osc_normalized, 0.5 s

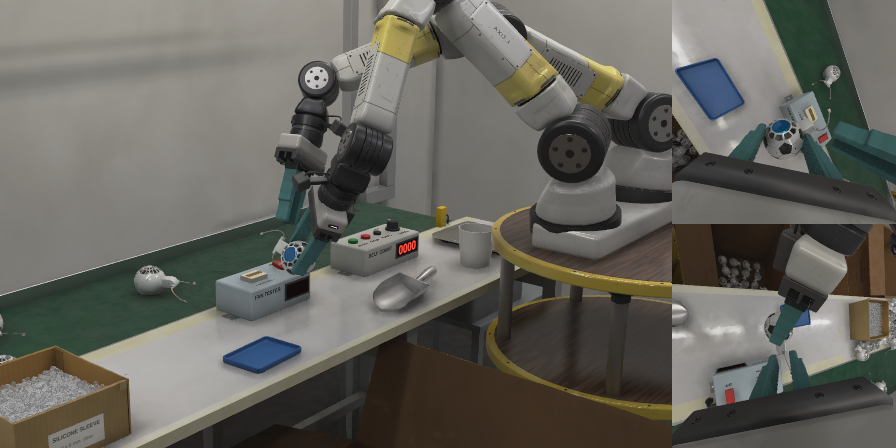R 477 507 203, -11 47 -88, -13 87 48, 20. L 420 538 149, 57 -1 -82, 65 -61 46, 62. Camera -729 1814 695, 62 -74 -27, -77 -64 1

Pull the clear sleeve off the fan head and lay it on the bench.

[0.002, 0.018, -0.053, 0.000, 0.000, 0.000, 0.64, 0.001, -0.001, 0.000, 0.000, 0.000, 0.000, 0.05]
